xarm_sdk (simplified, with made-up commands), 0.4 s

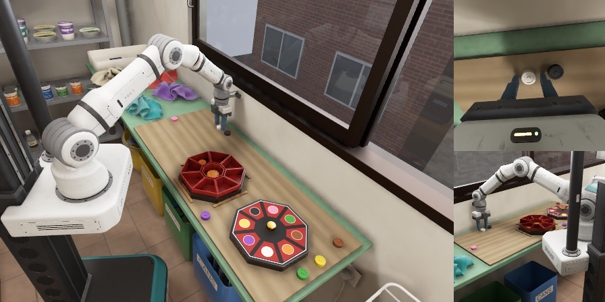R 531 486 855, -1 0 -100, 46 -89 0, 45. Base. Camera 397 -691 1601, 12 79 -61, 99 -10 6
arm.set_servo_cartesian([530.7, 486.2, 855.2, -179.9, 0.3, 27.1])
arm.set_gripper_position(345)
base.move(0.0, 0.0, 0.0)

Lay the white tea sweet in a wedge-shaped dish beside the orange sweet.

arm.set_servo_cartesian([530.4, 486.8, 850.1, -180.1, 0.1, 27.1])
arm.set_gripper_position(230)
